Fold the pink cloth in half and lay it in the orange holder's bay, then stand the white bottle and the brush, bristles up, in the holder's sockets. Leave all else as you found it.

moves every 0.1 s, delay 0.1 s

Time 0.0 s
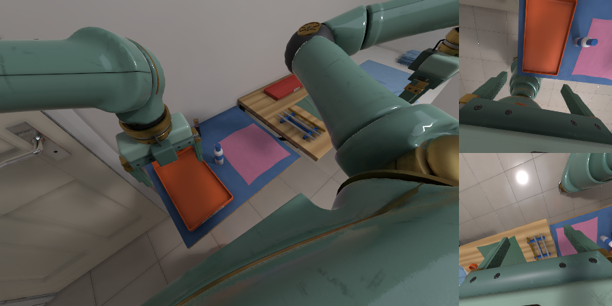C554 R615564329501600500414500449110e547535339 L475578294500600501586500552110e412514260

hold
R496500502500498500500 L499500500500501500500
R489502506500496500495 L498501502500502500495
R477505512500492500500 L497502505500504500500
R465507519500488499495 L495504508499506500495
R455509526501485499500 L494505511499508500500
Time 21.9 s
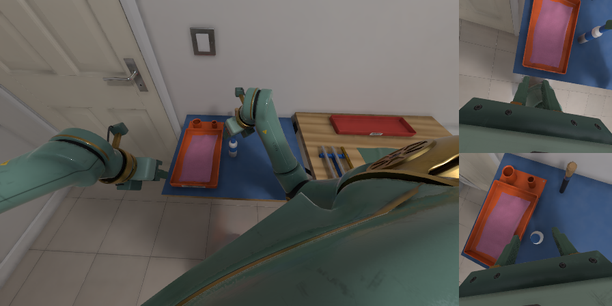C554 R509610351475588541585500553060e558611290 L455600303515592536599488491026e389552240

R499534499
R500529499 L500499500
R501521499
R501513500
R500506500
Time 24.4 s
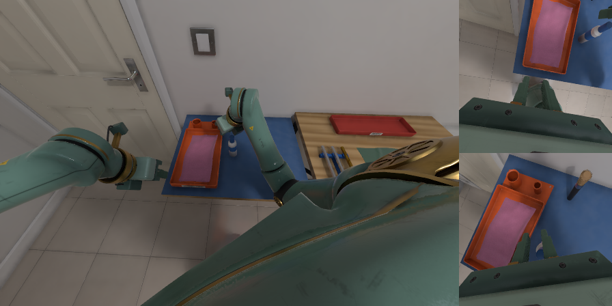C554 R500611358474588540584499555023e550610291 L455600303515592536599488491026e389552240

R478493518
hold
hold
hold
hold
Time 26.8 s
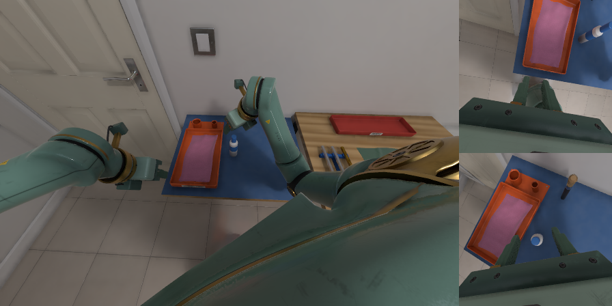C554 R509604354472588538580500560064e561607298 L455600303515592536599488491026e389552240

R501511498
R500520497
R499527496500500500495
R499532496
R500533497500500500493
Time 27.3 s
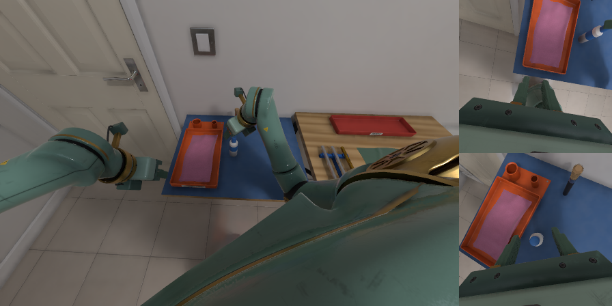C554 R509610353472588538580500560064e557612289 L455600303515592536599488491026e389552240

R500531498
R500525499
R500518499
R501511500
R501505500
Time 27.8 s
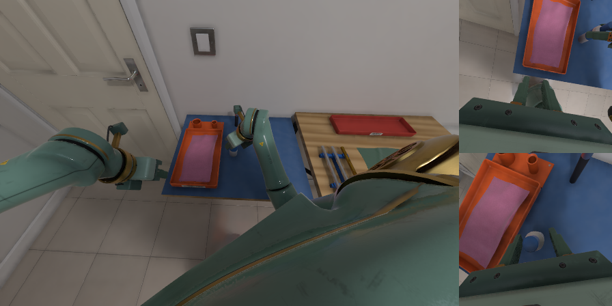C554 R509626352471588538580501560054e551615275 L455600303515592536599488491026e389552240

hold
hold
R500500499500500500460
R500500499500500500460
R500499500500500500460
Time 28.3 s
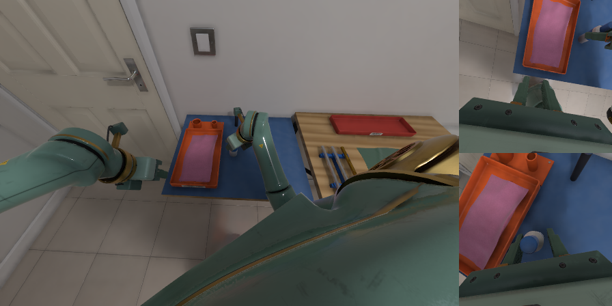C554 R509627352471588538580500560046e551615274 L455600303515592536599488491026e389552240

R500499500500500500490
R500499500501500500490
R500499499501500500490
R500499499500500500500
hold
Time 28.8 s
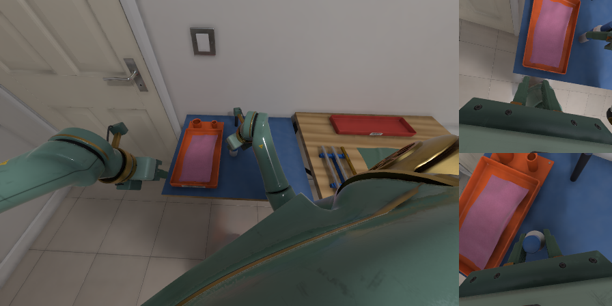C554 R509627352472588538580500560033e550615274 L455600303515592536599488491026e389552240

hold
hold
hold
R501493500
R500486500
R498475502
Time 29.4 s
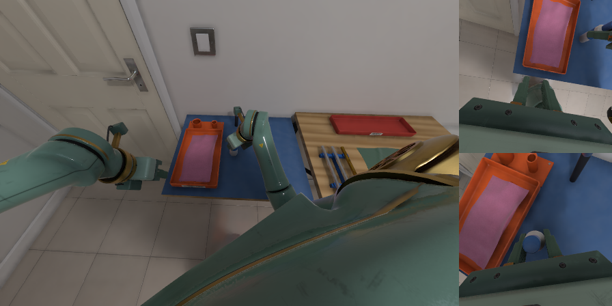C554 R509625352472588538580500560033e551615274 L455600303515592536599488491026e389552240

R494468505
R484467513
R474472522
R464479531
R457485538e461478532
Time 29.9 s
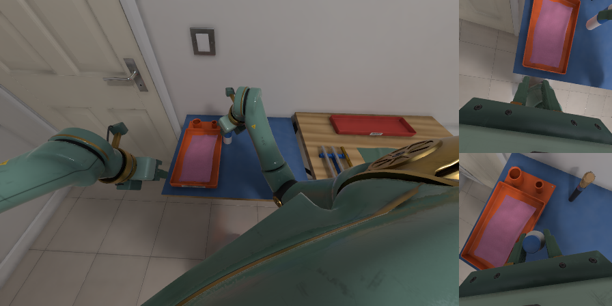C554 R501611359472588538580500560033e550610291 L455600303515592536599488491026e389552240

R453491541e455475525
R453494542e453472520
R457497539e458471516
R461499535
R472500526
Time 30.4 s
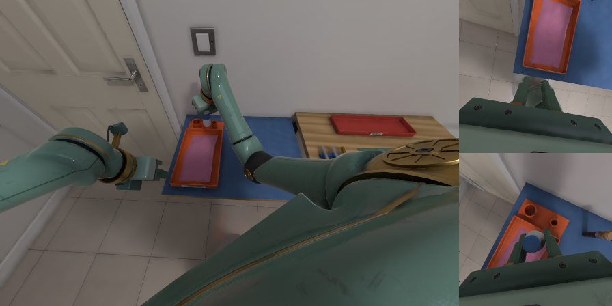C554 R478608381472589537580500560033e528596305 L455599303515592536599488491026e389552240

R481499516
R491499508
hold
hold
hold
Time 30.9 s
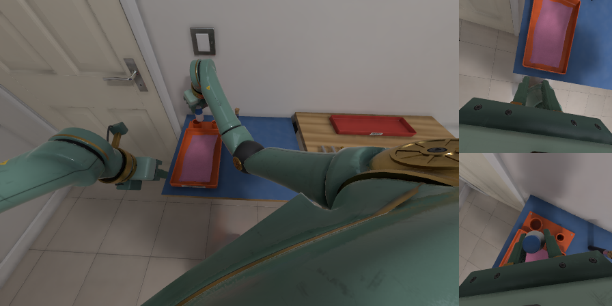C554 R471608387472588538580500560033e520588309 L455599303515592536599488491026e389552240

R498502502
R494505506
R489509512
R486513516
R486514516
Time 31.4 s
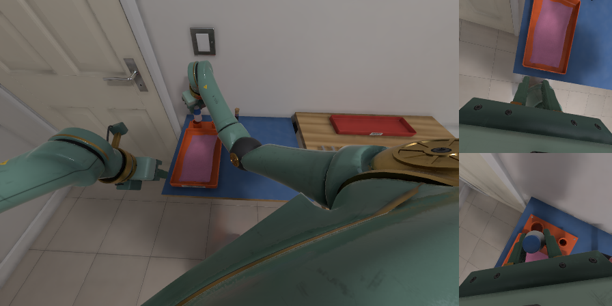C554 R468611391472588538580500560033e518585310 L455599303515592536599488491026e389552240

R488514513
R493513507
R497512502
R500514500
R501515500
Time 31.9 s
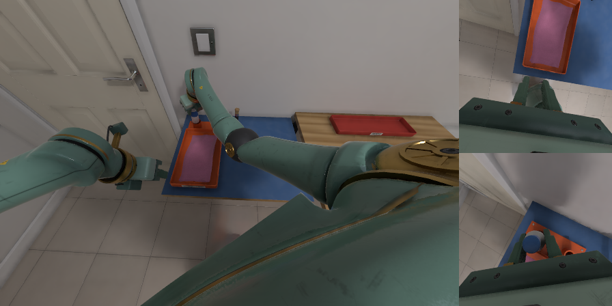C554 R464618396472588538580500560033e515580313 L455599303515592536599488491026e389552240

R500519500
R499518501
R499512500
R499507500
hold
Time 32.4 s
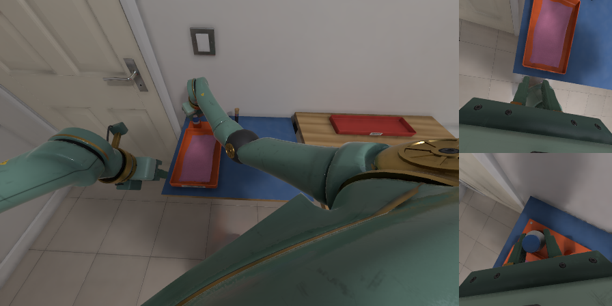C554 R464626396472588538580500560033e515580313 L455599303515592536599488491026e389552240

hold
hold
R499505500499500500510
R499505500499500500507
R500502501500500500515
R503494498
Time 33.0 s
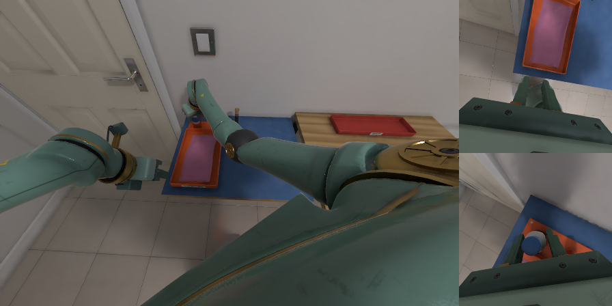C554 R463628396472588538580500560040e515580312 L455600303515592536599488491026e389552240

R507489493
R511483486
R517478482e512523487
R525473482
R534473488
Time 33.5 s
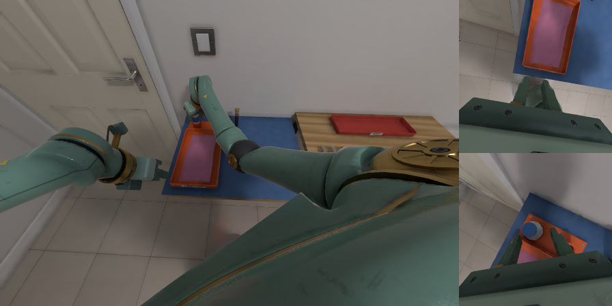C554 R467622392472588538580500560058e518587308 L455599303515592536599488491026e389552240

R543475498499501500500
R550478508499503500496
R555482514499503500500
R559486517499503500492
R555491517
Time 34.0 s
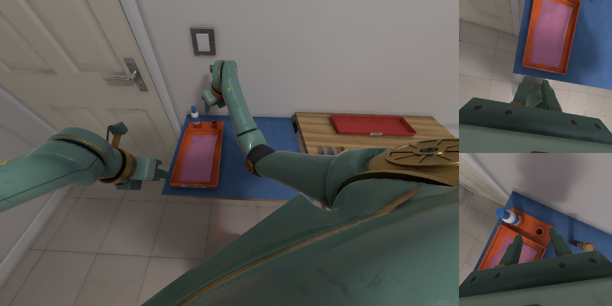C554 R491608391473588539582500557054e531594310 L455599303515592536599488491026e389552240

R550494516500502500500e520498509
R537496511500502500500e512499506
R523498506
R512499503500501499500
hold
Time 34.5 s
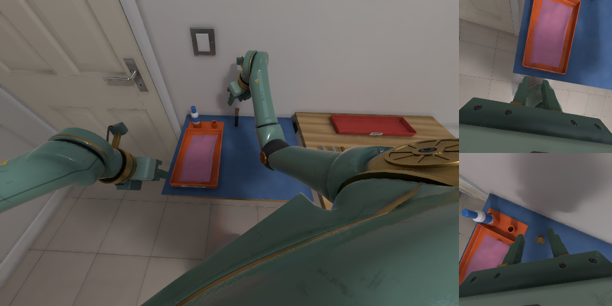C554 R513606398474588540584500555047e541593315 L455599303515592536599488491026e389552240

hold
hold
hold
R500504500
R500511499
R500520498
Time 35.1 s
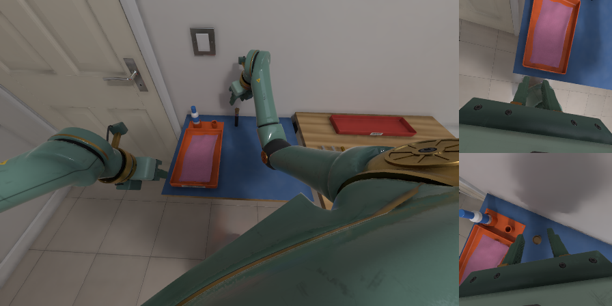C554 R514606398475588540584500554047e541593315 L455599303515592536599488491026e389552240

R500527497
R501531497
R501532498500500500496
R500530499
R500525499
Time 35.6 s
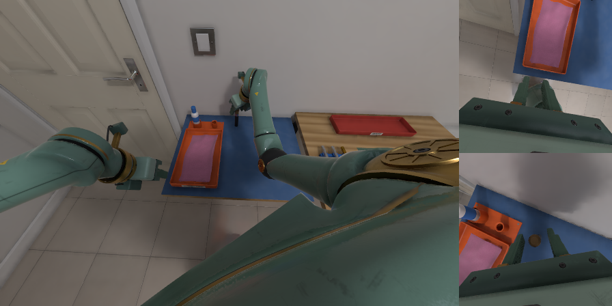C554 R514619397475588539584500554047e539598309 L455599303515592536599488491026e389552240

R500517499
R501510499
R501504500
hold
hold
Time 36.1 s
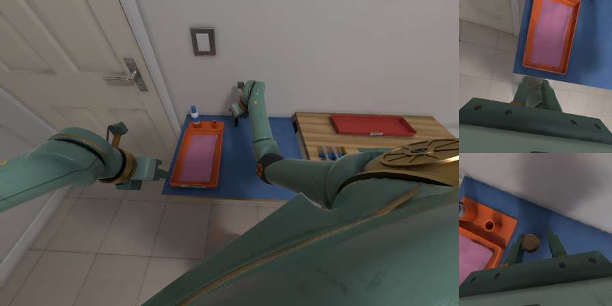C554 R514629397474588539584500554043e538599306 L455599303515592536599488491026e389552240

R500499499500500500460
R500500499500500500460
R500500500500500500468
R500500500
hold
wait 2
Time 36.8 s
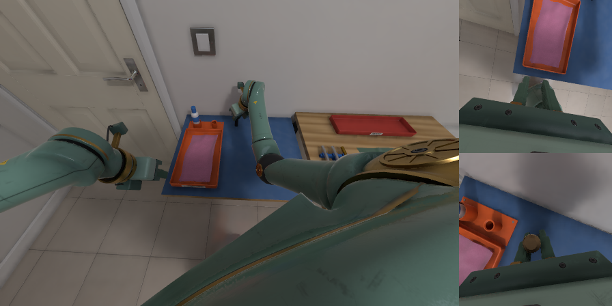C554 R514629397475588539584500554017e538599306 L455599303515592536599488491026e389552240

hold
R500493500
R500486500
R497474499
R492467496
R481465491500501500500
R470469487
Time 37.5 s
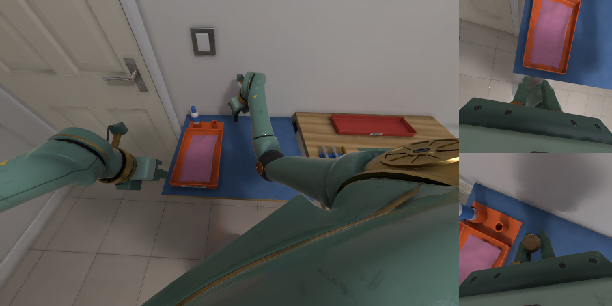C554 R513620397475588540584500554017e538598308 L455599303515592536599488491026e389552240

R460478483500501500500
R458488482500502500500
R466495485
R477498491
R489500495
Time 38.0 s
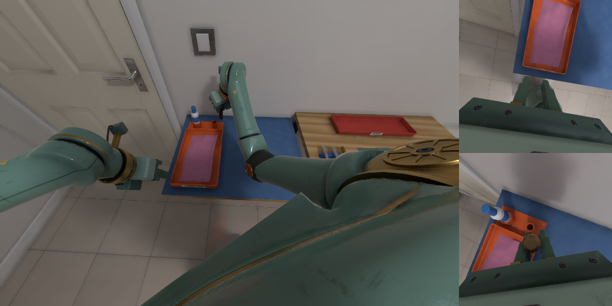C554 R494610389476588541586500552017e529596306 L456599303515592536599488491026e389552240

R497500498
hold
hold
R498502503
R495504506
R491508510
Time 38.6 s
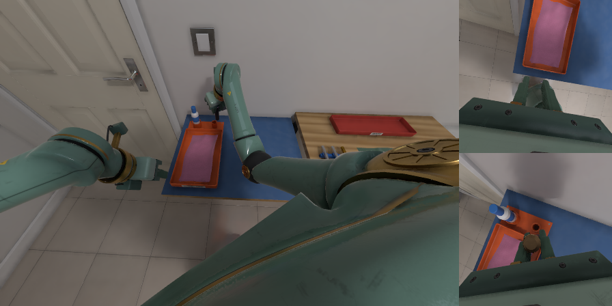C554 R491610388476588540586500552017e526595306 L455599303515592536599488491026e389552240

R489511512
R491512512
R494512509
R497511504
R499512501
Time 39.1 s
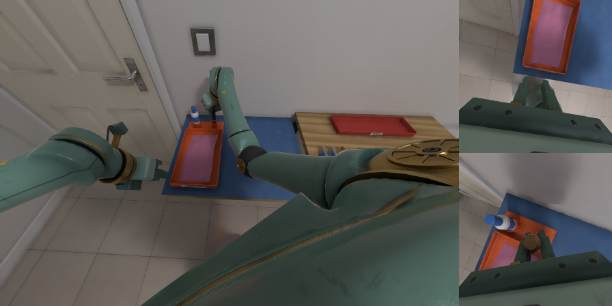C554 R487615394476588540586500552017e523591307 L455599303515592536599488491026e389552240

R500513499
R500514499
R501515500
R500515500
R500511500
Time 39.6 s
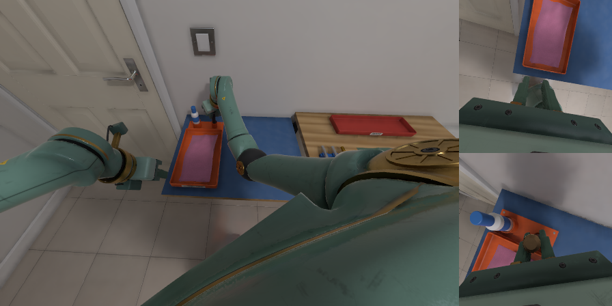C554 R486624394476588540586500552017e523593306 L455599303515592536599488491026e389552240

R500508499
R500504499
hold
hold
R500502500
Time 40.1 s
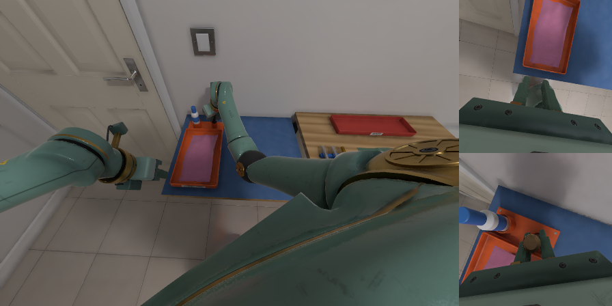C554 R486627394476588541586500552017e523593305 L455599303515592536599488491026e389552240

R500504500
hold
hold
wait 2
R500503499499500500512
hold
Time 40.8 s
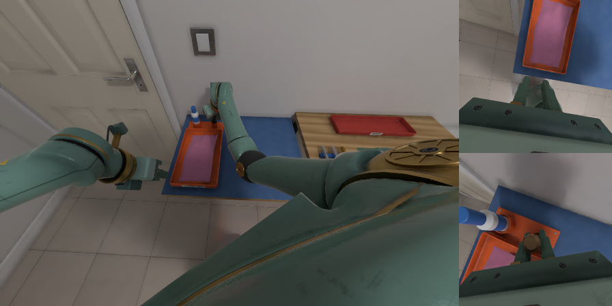C554 R486628395476588541586500552017e523593305 L455599303515592536599488491026e389552240

R500502500500500500521
R501497498
R503493494
R507487489
R511481484
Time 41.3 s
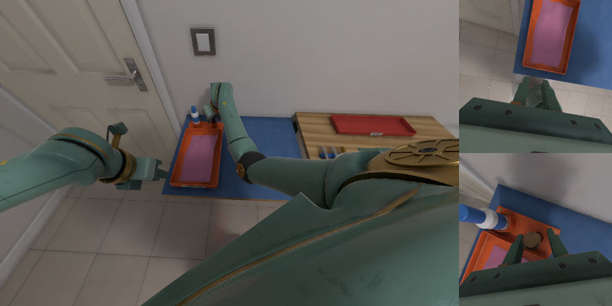C554 R487628393476588540586500552046e523594304 L455599303515592536599488491026e389552240

R514474477
R517469473
R517467474
R515469477
R511475482
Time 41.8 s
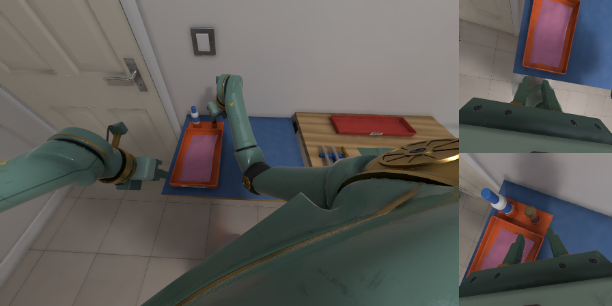C554 R494614382476588541586500552046e528600299 L455599303515592536599488491026e389552240

R507483489
R503492495
R501497498
hold
hold
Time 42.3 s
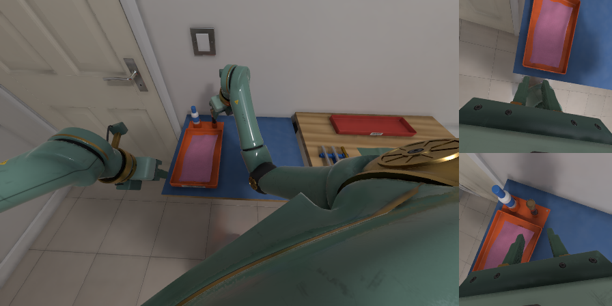C554 R497606376476588541586500552046e532601300 L455599303515592536599488491026e389552240

hold
hold
hold
hold
hold
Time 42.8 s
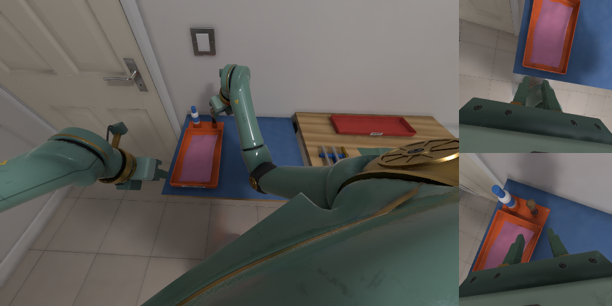C554 R497606376476588540586500552046e532601300 L455599303515592536599488491026e389552240

hold
hold
hold
hold
hold
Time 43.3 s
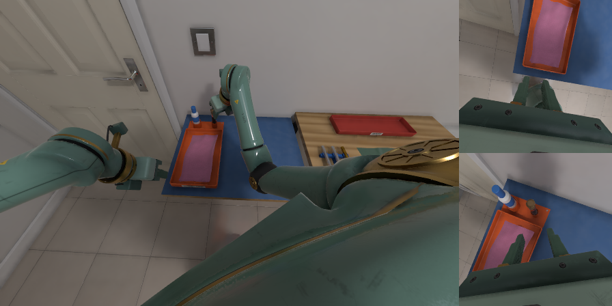C554 R497606376476588540586500552046e532601300 L455599303515592536599488491026e389552240

done
